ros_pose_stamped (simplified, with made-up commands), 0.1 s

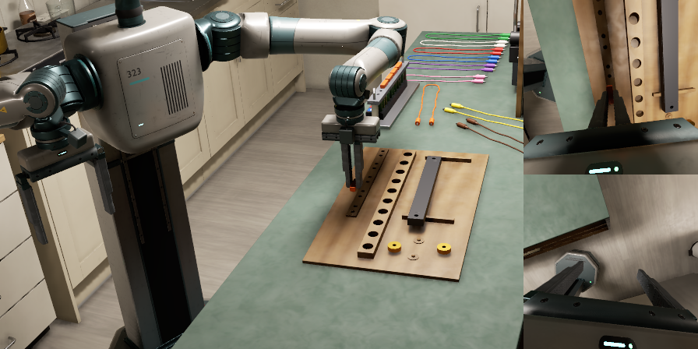R 457 -394 267, 0 0 -100, 0 -100 0, 128. L 493 283 76, 0 0 -100, 86 52 0, 13. Base. Camera 1668 -799 960, -73 50 -47, 61 78 -11
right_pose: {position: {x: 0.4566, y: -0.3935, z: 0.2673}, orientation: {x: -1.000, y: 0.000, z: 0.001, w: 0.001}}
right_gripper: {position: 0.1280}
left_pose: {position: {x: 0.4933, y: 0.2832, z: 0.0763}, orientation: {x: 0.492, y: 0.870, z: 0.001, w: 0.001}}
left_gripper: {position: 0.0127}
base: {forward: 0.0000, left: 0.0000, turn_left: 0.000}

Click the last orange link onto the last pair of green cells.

right_pose: {position: {x: 0.4563, y: -0.3933, z: 0.2675}, orientation: {x: -1.000, y: 0.000, z: 0.001, w: 0.000}}
left_pose: {position: {x: 0.4522, y: 0.3365, z: 0.1020}, orientation: {x: 0.496, y: 0.868, z: 0.000, w: 0.000}}
left_gripper: {position: 0.0000}
base: {forward: 0.0000, left: 0.0000, turn_left: -0.001}
